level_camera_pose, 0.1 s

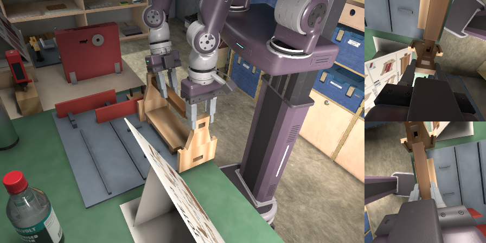R -22 480 730, 21 91 -36, -86 0 -51, 27. L 68 467 581, 5 99 -9, 86 0 51, 46. Camera 656, 3 63 77, 100 -4 0
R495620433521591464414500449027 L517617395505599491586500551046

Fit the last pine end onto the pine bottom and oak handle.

R495620433522590463414500449017 L516618397505599491586500551036
